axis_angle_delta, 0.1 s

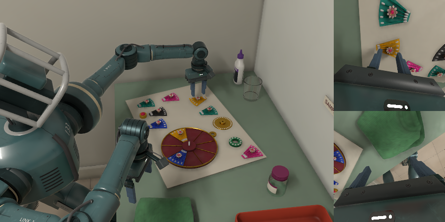R 349 45 153, 0 0 -100, 0 -100 0, 110. L 352 685 52, 0 -1 -100, -79 -62 1, 39. Base. Camera 672 -567 963, -28 73 -62, 94 33 -3

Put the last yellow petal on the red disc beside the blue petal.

right position: 0.0 0.0 0.0
left position: -0.1 -0.1 -1.2; rotation: -0.19 0.96 0.21 0.1
base: 0.0 0.0 0.0
